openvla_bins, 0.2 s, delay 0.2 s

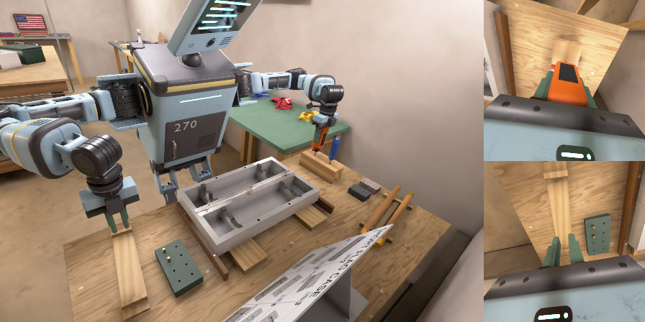R -310 162 608, -6 84 54, 80 -28 52, 17. L 355 -101 1093, -7 84 53, 81 -26 52, 42. Base. Camera 643, 6 -84 -54

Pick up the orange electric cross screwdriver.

128 128 128 128 128 128 39 128 124 125 128 128 128 74 128 128 128
